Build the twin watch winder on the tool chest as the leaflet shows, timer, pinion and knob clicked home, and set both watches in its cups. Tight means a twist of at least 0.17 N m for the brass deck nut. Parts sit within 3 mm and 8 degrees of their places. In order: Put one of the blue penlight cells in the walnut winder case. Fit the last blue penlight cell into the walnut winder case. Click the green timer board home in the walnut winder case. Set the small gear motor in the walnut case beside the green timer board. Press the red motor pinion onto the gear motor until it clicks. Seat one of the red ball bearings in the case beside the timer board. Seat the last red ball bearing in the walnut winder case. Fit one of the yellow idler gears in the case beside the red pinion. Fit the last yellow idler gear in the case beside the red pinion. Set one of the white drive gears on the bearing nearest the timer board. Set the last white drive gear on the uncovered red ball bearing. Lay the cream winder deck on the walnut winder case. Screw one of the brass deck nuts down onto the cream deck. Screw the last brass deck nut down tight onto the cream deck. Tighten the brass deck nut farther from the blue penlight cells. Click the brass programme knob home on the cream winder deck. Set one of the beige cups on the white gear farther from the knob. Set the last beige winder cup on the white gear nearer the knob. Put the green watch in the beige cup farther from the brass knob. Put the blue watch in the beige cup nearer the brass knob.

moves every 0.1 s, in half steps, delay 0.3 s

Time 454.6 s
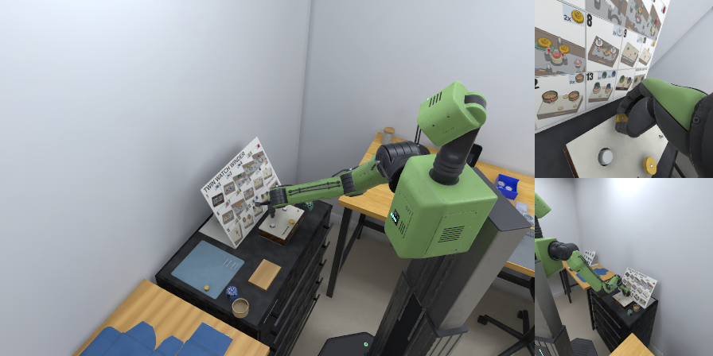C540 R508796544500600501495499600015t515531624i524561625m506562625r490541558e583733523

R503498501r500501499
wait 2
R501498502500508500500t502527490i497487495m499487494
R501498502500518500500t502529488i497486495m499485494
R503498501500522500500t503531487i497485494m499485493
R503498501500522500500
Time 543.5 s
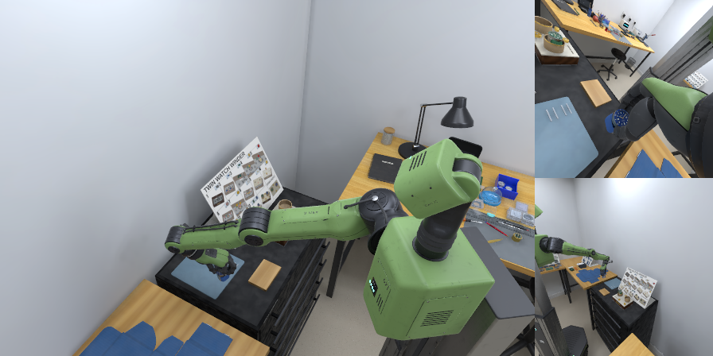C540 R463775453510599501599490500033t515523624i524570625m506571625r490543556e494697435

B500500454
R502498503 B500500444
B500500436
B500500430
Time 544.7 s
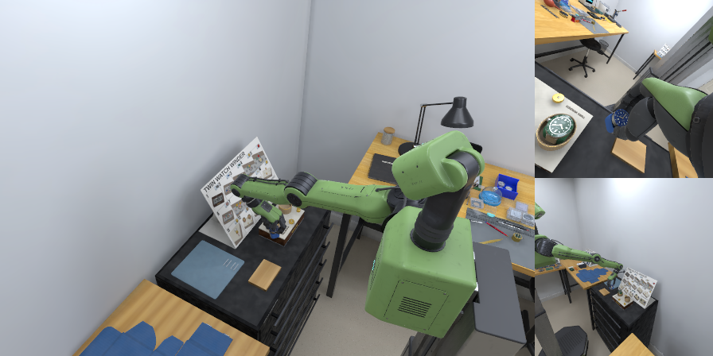C540 R513775506510599496588490455033t515523624i524570625m506571625r490543556e531697475

R498498499 B500500451
R496498498 B500500462
B500500474
B500500485
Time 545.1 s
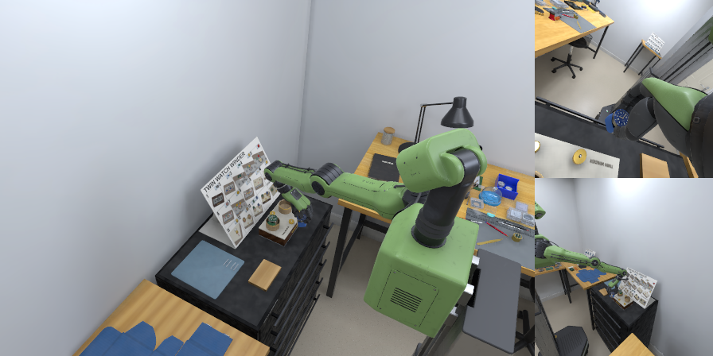C540 R539775519508599494578490438033t515523624i524570625m506571625r490543556e552697485

R495498496
hold
R498498499
hold
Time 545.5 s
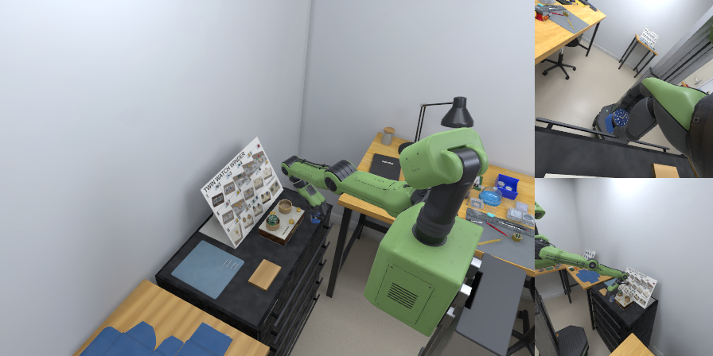C540 R552775524508599493572490431033t515523624i524570625m506571625r490543556e561697489

hold
R499498504498494506500
R497498509494486511500
R495498513493480514500
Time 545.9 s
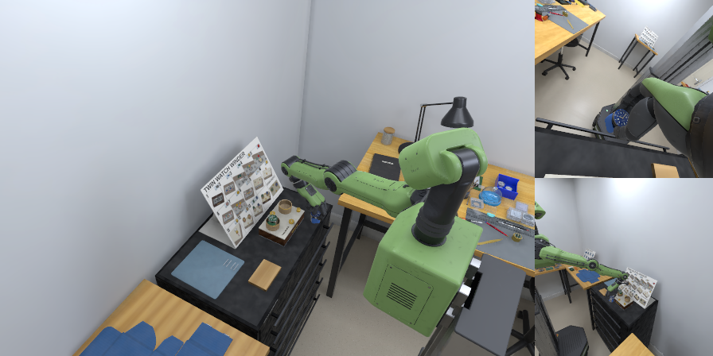C540 R551775523508599493572490431033t515523624i524570625m506571625r490543556e561697488

R496500516491476518500
R496500518491474518500
R493500519493472519500
R493502519493470519500
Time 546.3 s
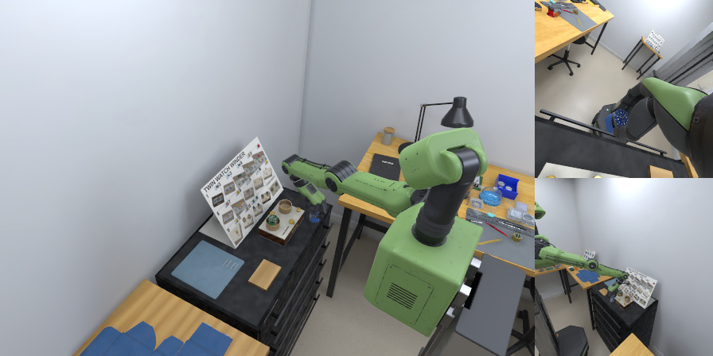C540 R550775525501599489580493440033t515523624i524570625m506571625r490543556e562697489

R493502519495472519500
R492502516496472518500
R491500518496470518500
R493502519496470518500
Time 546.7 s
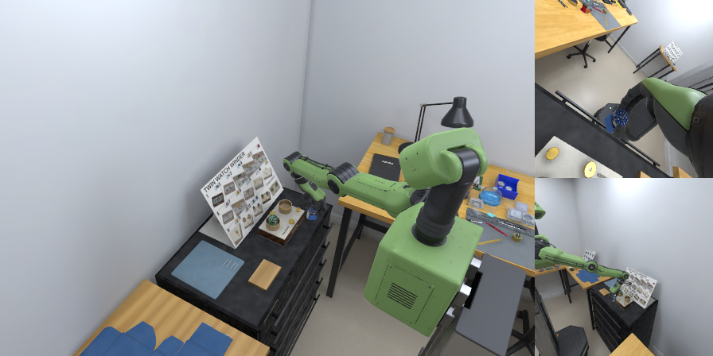C540 R549775529491598484590501456033t515523624i524570625m506571625r490543556e564700489

R493502519498470518500
R491502518498470516500
R489502517498470516500
R488500517499468515500
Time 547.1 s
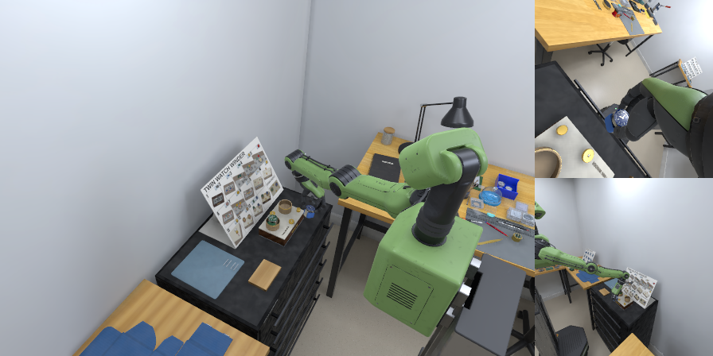C540 R547776532482596477596512476033t515523624i524570625m506571625r490543556e566702489

R488500517501468515500
R488502515502468513500
R488500517502468513500m500493497
R488502515502468511500
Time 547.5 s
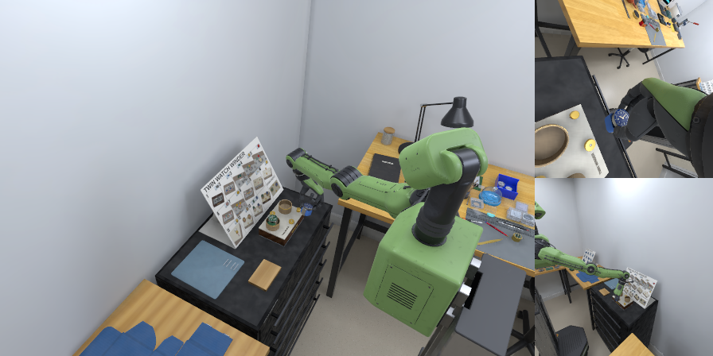C540 R544776536477593470597525502033t515523624i524570625m506571625r490543556e568705489

R488500515504468512500
R486500514504468512500
R486500514505468510500
R486500514505468510500
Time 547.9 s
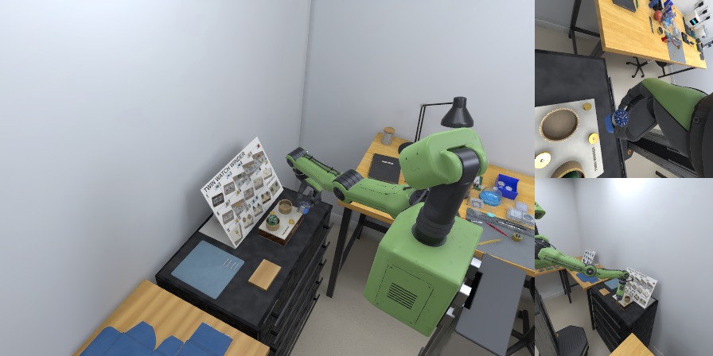C540 R542776539476591466592533522033t515523624i524570625m506571625r490543556e569707488

R485500514507468511500
R485498514507468509500
R485498512507468509500
R485498514508468507500
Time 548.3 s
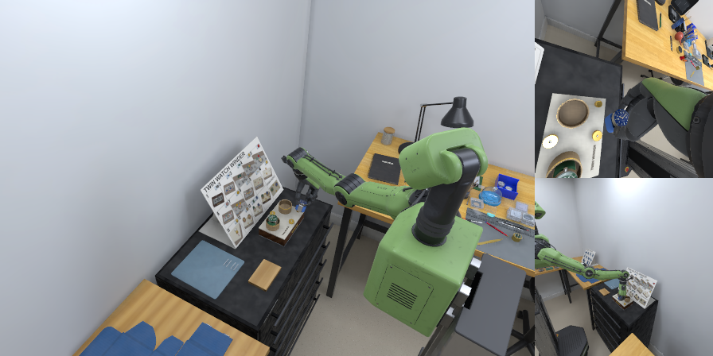C540 R539777542477590463581538544033t515523624i524570625m506571625r490543556e571710487

R485500512508466507500
R483498511508466507500
R481498510509468505500
R482498508511468506500
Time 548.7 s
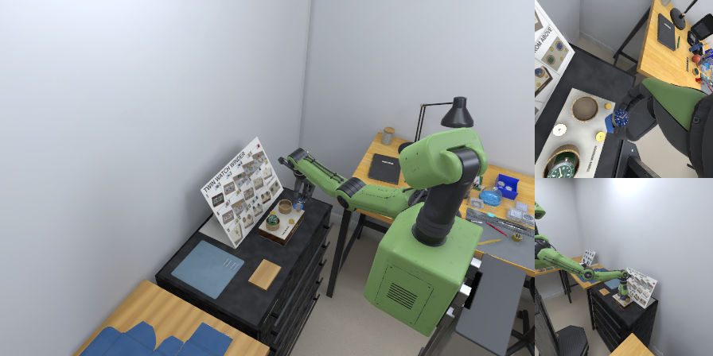C540 R536777545481591463563540567033t515523624i524570625m506571625r490543556e573714485

R484498509511468504500
R484498509511468504500
R482498508511468504500
R483498507514468503500
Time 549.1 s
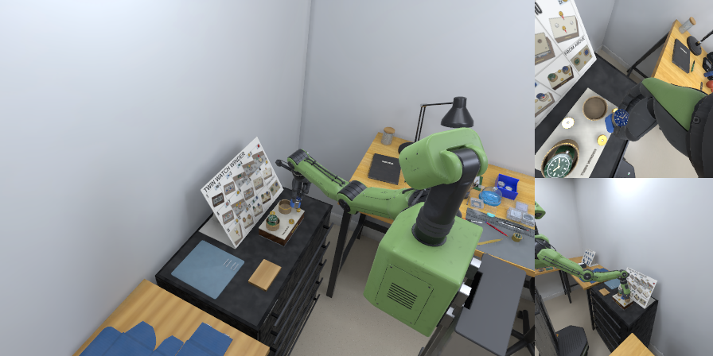C540 R533777547486593465546537581033t515523624i524570625m506571625r490543556e574716484

R483498505514468503500
R483496505514468503500
R483496505515470501500
R483498505515470501500
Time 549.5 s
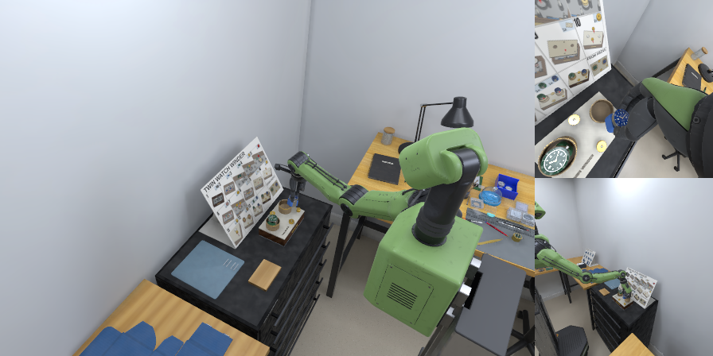C540 R530777549492596472521529593033t515523624i524570625m506571625r490543556e577720482

R483498505515470501500
R484498503517470500500
R486498503517470500500
R487504502517470500500
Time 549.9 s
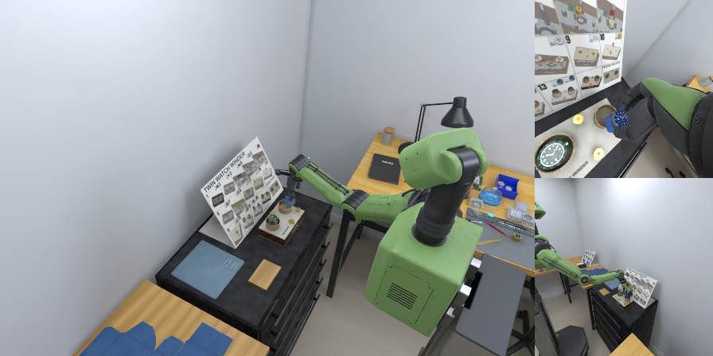C540 R527776551496598480501520598033t515523624i524570625m506571625r490543556e578722480

R487506502517472500500
R489512500515476501500
R491512501511484500500
R496510501506492500500
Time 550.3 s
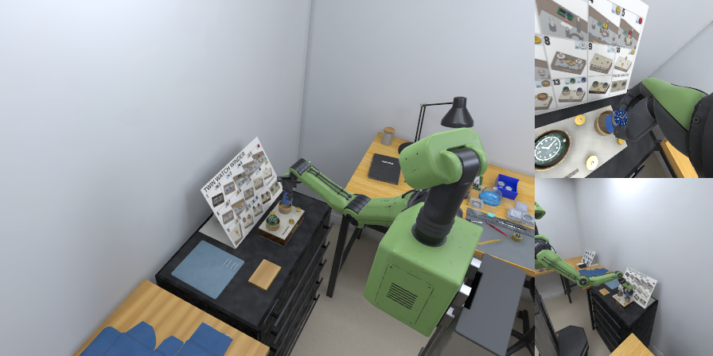C540 R524777552500600493477507597033t515523624i524570625m506571625r490543556e581726477

R498502499
R499500497500500500500
hold
R498500499
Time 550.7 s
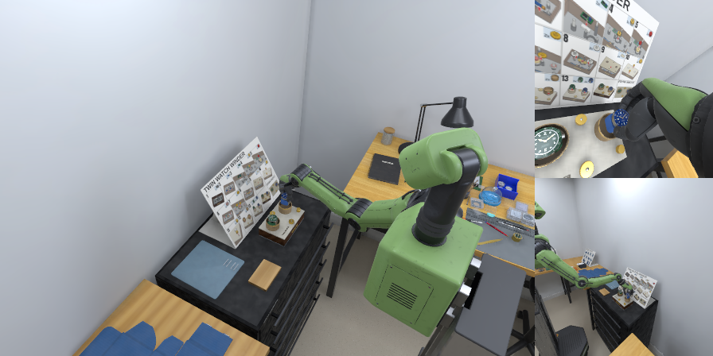C540 R523779553501600500467500594033t515523624i524570625m506571625r490543556e582728476

R500510500
R500522500
R500526500499500502500
R500524500
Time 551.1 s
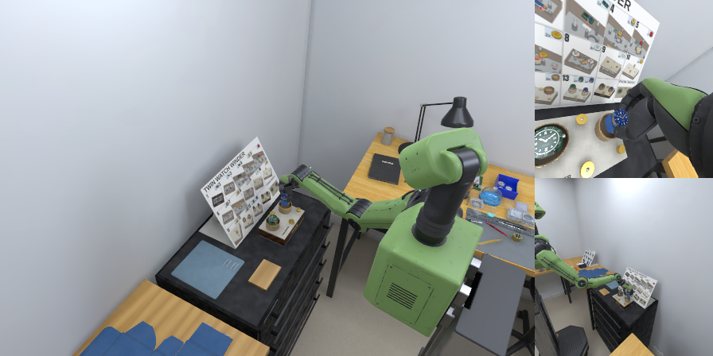C540 R523779553501600500467500594033t515523624i524570625m506571625r490543556e582728476

R501514498
hold
hold
hold
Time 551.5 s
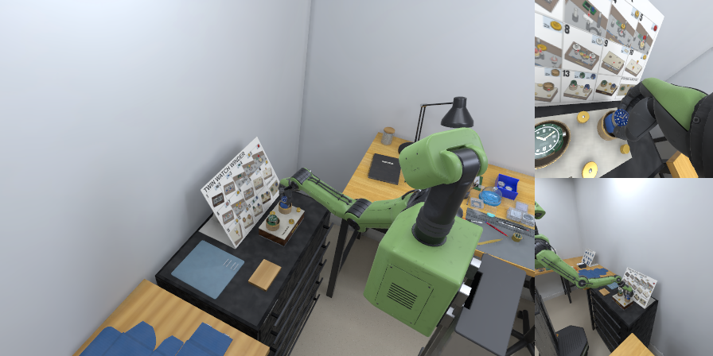C540 R523785553500600499466501594033t515523624i524570625m506571625r490543556e581728476

hold
hold
R501498503
hold
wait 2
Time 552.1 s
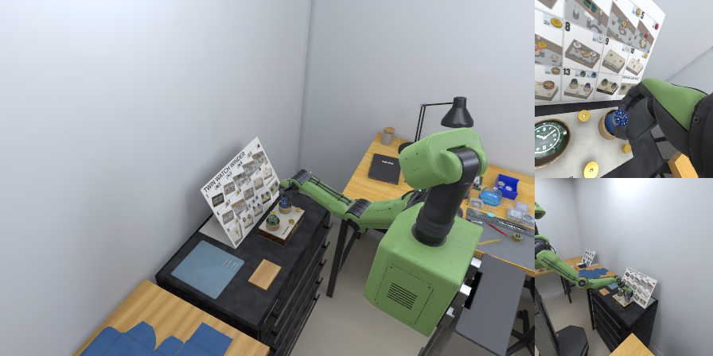C540 R523785553500600499466500594033t515523624i524570625m506571625r490543556e581728476

R500506500
R500512500
R499510497
hold
R501502498498500499500
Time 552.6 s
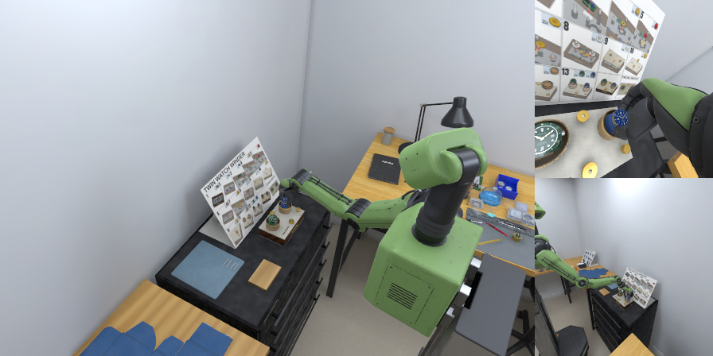C540 R523786553500600500467500594033t515523624i524570625m506571625r490543556e581727476

hold
hold
Rt501508498i499495499m500495498
Rt500503500i500498500m500498500
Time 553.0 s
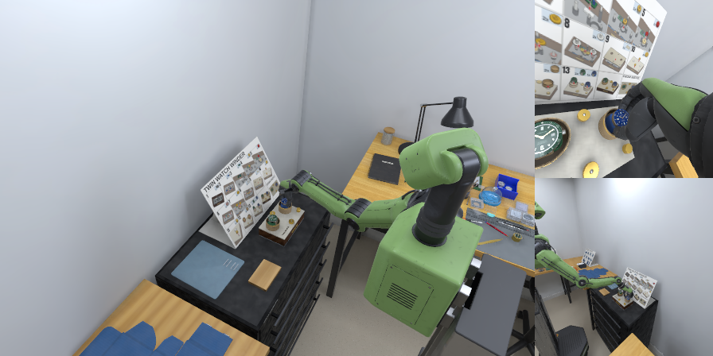C540 R523787553500600499466501594033t515523624i524570625m506571625r490543556e581727476

Rt500499500i500501500m500501500
Rt500498500i500502500m500502500
Rt500497500i500504500m500504500
Rt500496500i500505500m500505500
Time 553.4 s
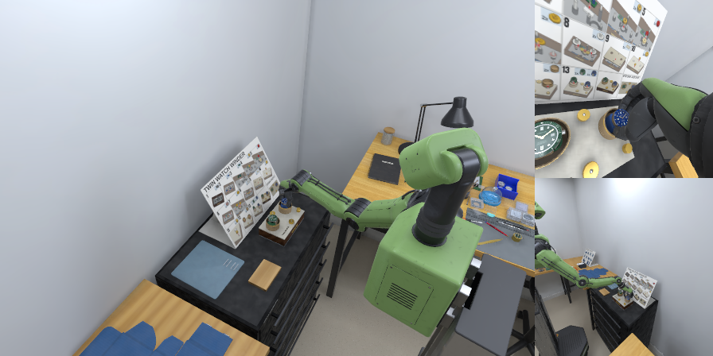C540 R523787553500600499467501594034t515522624i525570625m506571625r490543556e580727476

Rt500494500i500508500m500506500r500498504
Ri499505500r500499505
Rm500503500r500500506
Rr500499506
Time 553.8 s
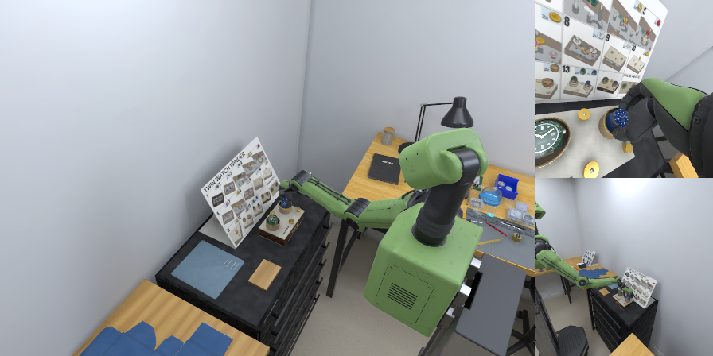C540 R523787553500600499467501594040t515519625i525574625m506574625r490543556e580727476

hold
Rr500499503
R500496500
R500486500500502500500r500500501
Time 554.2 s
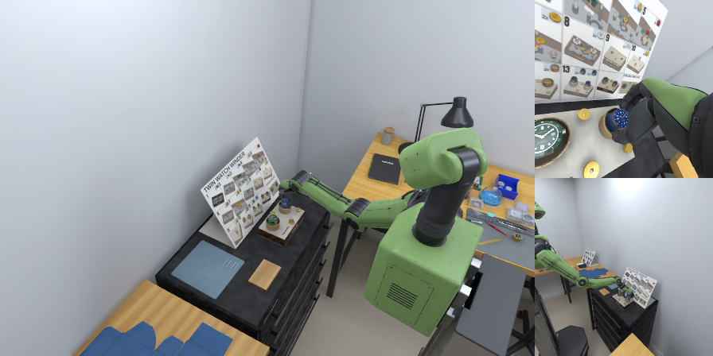C540 R523787553500600499467501594050t515514624i524579625m506579625r490541564e580727476

R500472500
R500452500500504500500
R500436500500506500500
R500426500500506500500
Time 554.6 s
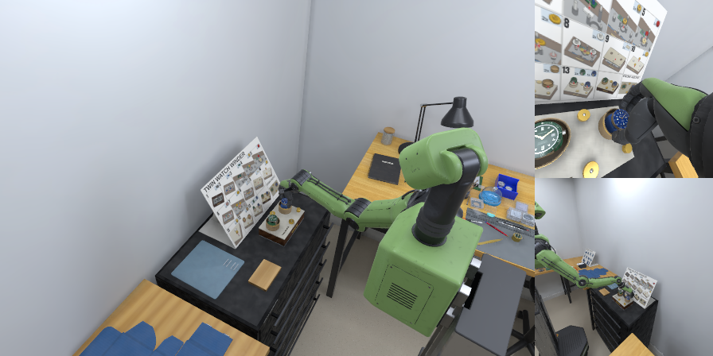C540 R523786553500600499467501594050t515514624i524579625m506579625r490540566e581727476

R500422500500506500500
R500430500500506500500
R498448499
R498472499
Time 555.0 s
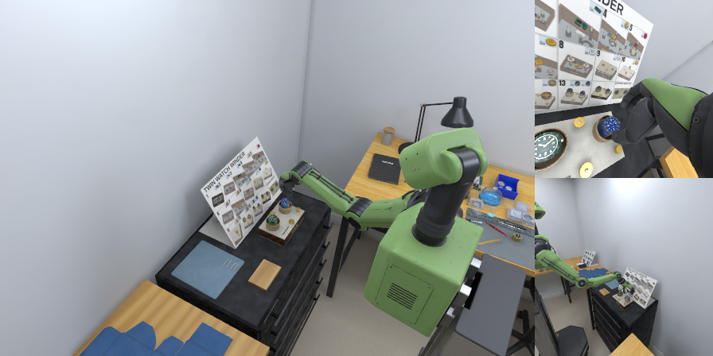C540 R523771553500600499471501596050t515514624i524579625m506579625r490540566e583727478

hold
hold
hold
hold
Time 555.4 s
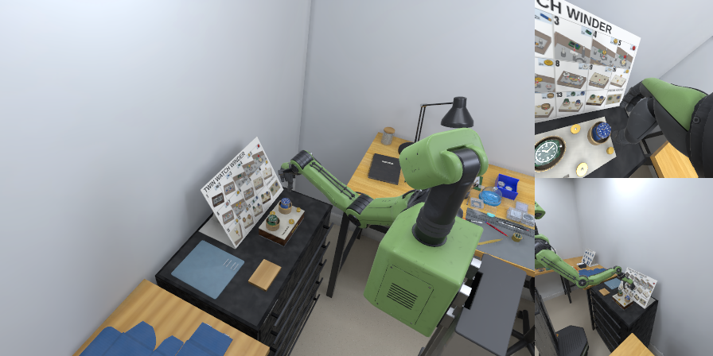C540 R523762553500600499473501596050t515514624i524579625m506579625r490540566e582726479

hold
hold
hold
hold
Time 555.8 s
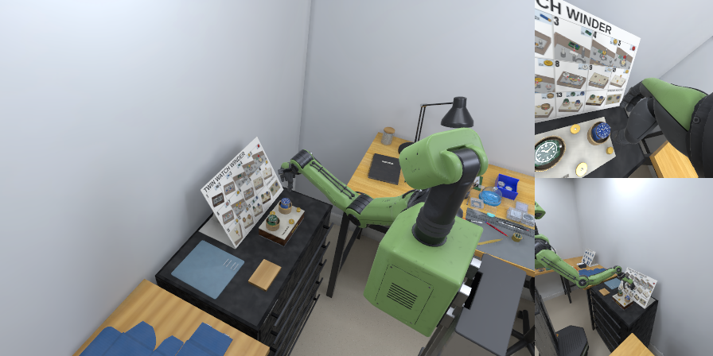C540 R523762553500600499473501596050t515514624i524579625m506579625r490540566e582725479

hold
hold
hold
hold
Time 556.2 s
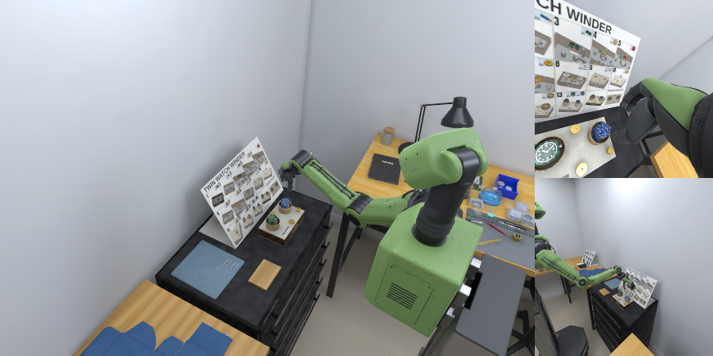C540 R523762553500600499473501596050t515514624i524579625m506579625r490540566e582725479

done
